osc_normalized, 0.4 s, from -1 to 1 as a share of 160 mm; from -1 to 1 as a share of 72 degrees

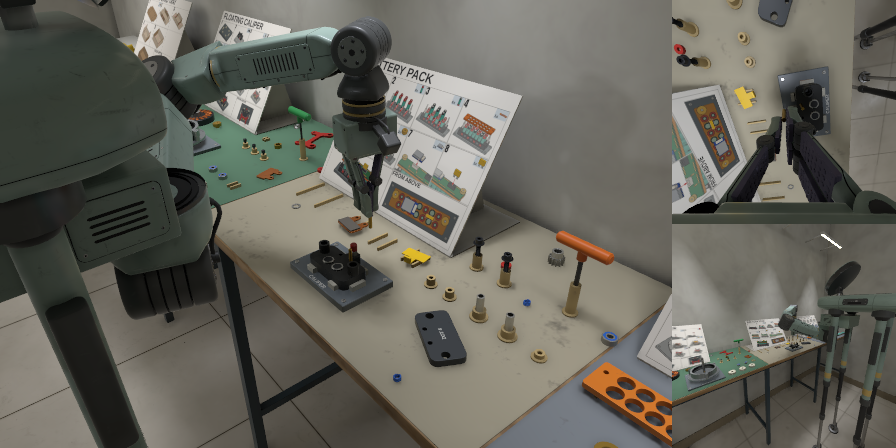R 565 24 144, 1 0 -100, -98 18 -1, 5. Base. Camera 87 -585 572, 48 71 -52, 81 -59 -5

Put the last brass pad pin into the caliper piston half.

[-0.164, 0.243, -0.181, 0.000, 0.000, 0.000, 1.00, 0.000, 0.000, 0.000]
